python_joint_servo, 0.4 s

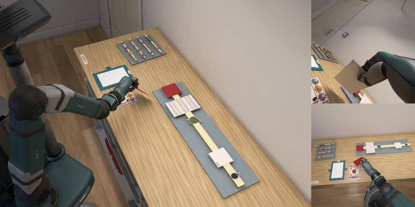R joints -90 11 131 -45 0, 46 577 137, 0 71 -70, 0 70 71, 0, tips 15 39 123, 21 53 125, 4 52 124. Torso joints 470. Base. Camera 671 -170 1063, -38 57 -73, 83 56 0
arm.servo_j([-1.569, 0.196, 2.284, -0.781, 0.002])
arm.gripper.move(0.000)
arm.move_thumb(0.015, 0.039, 0.123)
arm.move_index(0.021, 0.053, 0.125)
arm.move_middle(0.004, 0.052, 0.124)
torso.move(0.470)
base.move(0.000, 0.000, 0.000)

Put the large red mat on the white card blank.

arm.servo_j([-1.566, 0.197, 2.286, -0.783, 0.001])
arm.move_thumb(0.015, 0.040, 0.123)
arm.move_index(0.020, 0.053, 0.125)
base.move(-0.097, 0.008, -0.165)
